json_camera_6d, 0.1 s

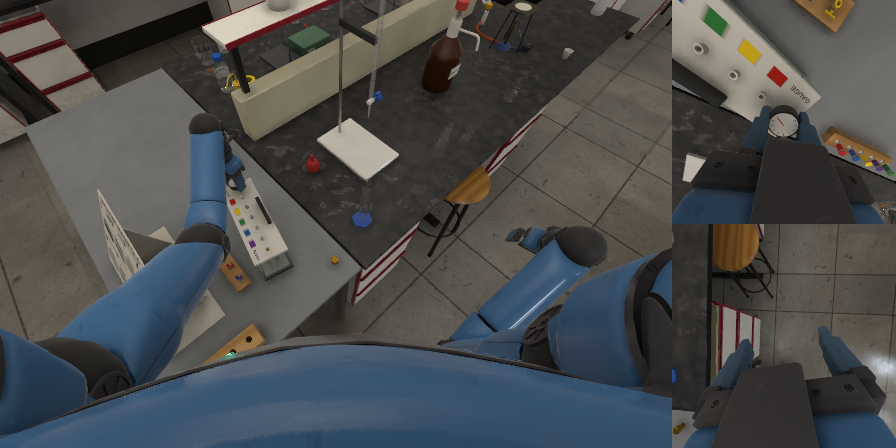R 507 60 720, 28 9 96, 82 50 -28, 94. L -320 -128 882, 0 48 88, -87 -43 24, 39. Base. Camera 885, 0 -48 -88
{"right": {"position": [0.507, 0.060, 0.720], "rotation": [0.507, -0.859, -0.068, 0.816, 0.504, -0.282], "gripper": 0.094}, "left": {"position": [-0.320, -0.128, 0.882], "rotation": [-0.488, 0.766, -0.418, -0.873, -0.427, 0.236], "gripper": 0.039}, "base": [0.000, 0.000, 0.000]}

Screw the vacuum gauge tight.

{"right": {"position": [0.507, 0.060, 0.720], "rotation": [0.507, -0.859, -0.068, 0.816, 0.504, -0.283], "gripper": 0.094}, "left": {"position": [-0.321, -0.128, 0.882], "rotation": [-0.826, 0.495, -0.269, -0.563, -0.724, 0.399], "gripper": 0.000}, "base": [0.000, 0.000, 0.000]}
